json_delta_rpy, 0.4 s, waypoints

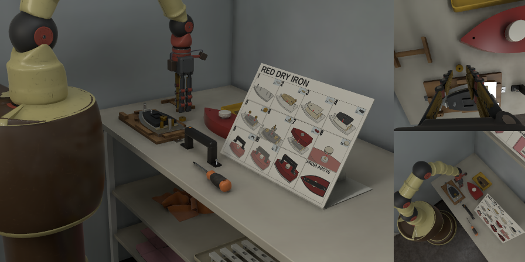R 559 -11 63, 0 0 -100, -26 -97 0, 36. Base. Camera -667 -1412 701, 63 68 -37, 74 -68 1

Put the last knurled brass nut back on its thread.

{"arm": {"position": {"x": 3.4, "y": -0.4, "z": -35.4}, "rotation": {"roll": -0.1, "pitch": 0.0, "yaw": 0.1}}, "base": {"forward": -0.1, "left": 0.0, "turn_left": 0.0}}
